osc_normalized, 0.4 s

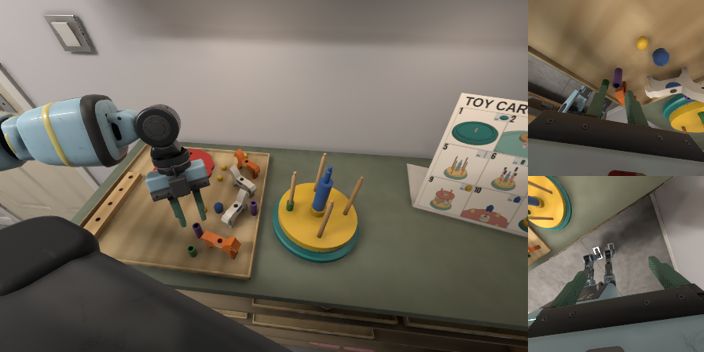R 300 -246 364, 0 0 -100, 0 -100 0, 110. L 359 282 82, -26 -27 -93, 72 -70 0, 33. Base. Head 23 46. Camera 176 31 490, 64 27 -72, 39 -92 0

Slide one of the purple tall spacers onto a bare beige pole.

[0.000, 0.000, 0.000, 0.000, 0.000, 0.000, -1.00, 0.000, -0.001, -0.082, 0.000, 0.000, 0.000, 0.40, 0.000, 0.000, 0.000, 0.000, 0.000]
